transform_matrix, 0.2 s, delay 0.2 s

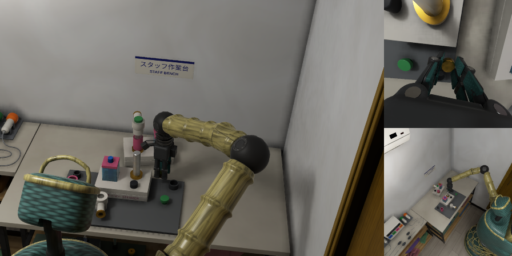R 783 -240 68, 1 0 -100, 97 -25 1, 27. Camera -860 -258 1481, 81 -4 -59, 0 -100 7
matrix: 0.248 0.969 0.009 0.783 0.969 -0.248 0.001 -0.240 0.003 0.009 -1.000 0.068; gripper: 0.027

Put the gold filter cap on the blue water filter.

matrix: 0.437 0.899 -0.001 0.779 0.899 -0.437 -0.002 -0.224 -0.002 0.000 -1.000 0.160; gripper: 0.017
